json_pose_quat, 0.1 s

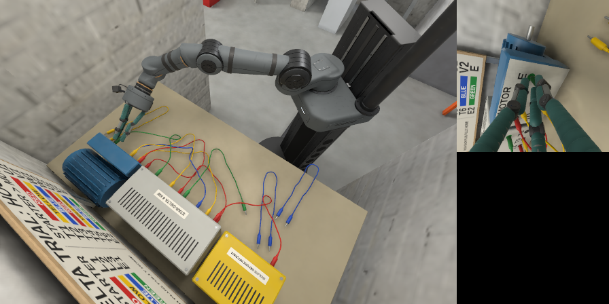R 880 18 128, 65 60 -47, 42 -80 -44, 15. Base. Camera 585 518 831, -13 -43 -90, -97 25 3
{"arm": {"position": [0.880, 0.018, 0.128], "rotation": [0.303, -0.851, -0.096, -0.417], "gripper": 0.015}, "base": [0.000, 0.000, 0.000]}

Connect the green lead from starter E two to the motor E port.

{"arm": {"position": [0.886, 0.026, 0.129], "rotation": [0.310, -0.841, -0.097, -0.432], "gripper": 0.000}}
